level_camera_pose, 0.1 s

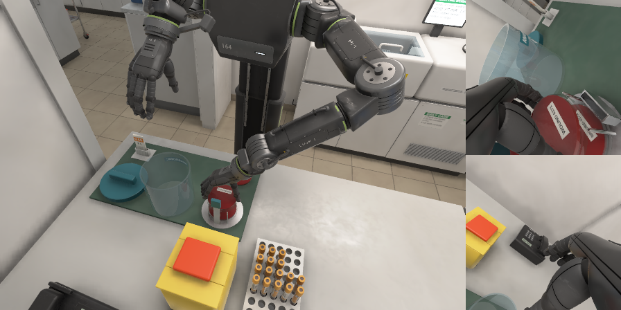R -137 309 448, 0 100 0, -40 0 -91, 81, tips 13 -10 103, 18 89 104, 3 90 105, -11 90 102, -24 88 86. L -21 626 442, -5 97 -24, 96 -1 -28, 81, tips 13 11 103, 18 -83 105, 4 -84 105, -10 -78 102, -23 -78 91. Base. Camera 711, 1 72 69, 100 -2 0
R466577362500600500460500409081t500500500i500500500m500500500r500500500l500500500 L495657360495597476596499472081t500500500i500500500m500500500r500500500l500500500 B500500500

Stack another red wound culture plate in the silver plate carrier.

L495661360495597476596498472067t500483504i499516502m499503501r501500500l500499500
